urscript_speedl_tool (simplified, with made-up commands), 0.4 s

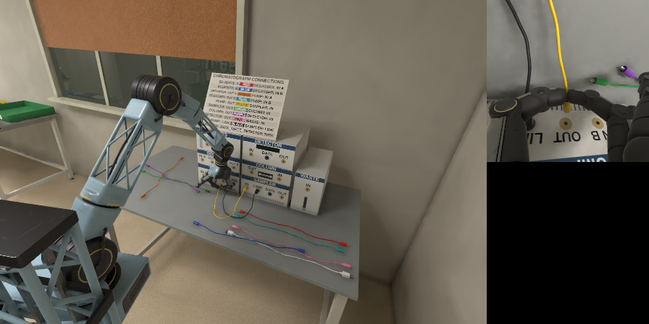R -105 730 1120, -8 97 21, -95 -14 27, 0, tips 0 -14 158, 30 112 167, 0 7 160, -30 111 167. Base. Camera 774, 2 45 89, 100 -4 0

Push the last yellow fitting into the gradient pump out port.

speedl(in_tool([-0.009, -0.001, -0.003, 0.00, 0.00, 0.00]), a=5)
rq_move(255)
set_thumb([0.000, 0.002, 0.000])
set_index([0.000, -0.024, 0.015])
set_middle([0.000, -0.003, 0.000])
set_ring([0.000, -0.028, 0.017])
set_base([0.000, 0.000, 0.000])
